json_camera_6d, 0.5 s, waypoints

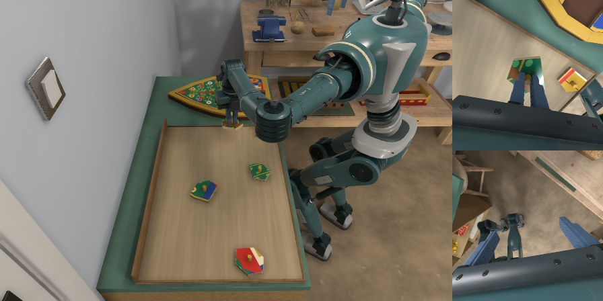R 494 -636 1358, 0 71 71, 69 -51 51, 110. L 20 -113 1112, 0 70 71, 96 -19 19, 11. Base. Camera 801, 0 -71 -71
{"right": {"position": [0.494, -0.636, 1.358], "rotation": [-0.725, -0.488, 0.486, 0.689, -0.513, 0.512], "gripper": 0.110}, "left": {"position": [0.020, -0.113, 1.112], "rotation": [-0.267, -0.685, 0.678, 0.964, -0.188, 0.190], "gripper": 0.011}, "base": [0.000, 0.000, 0.000]}

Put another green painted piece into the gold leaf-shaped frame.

{"right": {"position": [0.494, -0.636, 1.358], "rotation": [-0.725, -0.488, 0.486, 0.689, -0.513, 0.513], "gripper": 0.110}, "left": {"position": [0.013, -0.256, 1.254], "rotation": [-0.471, -0.630, 0.617, 0.882, -0.334, 0.331], "gripper": 0.000}, "base": [0.000, 0.000, 0.000]}
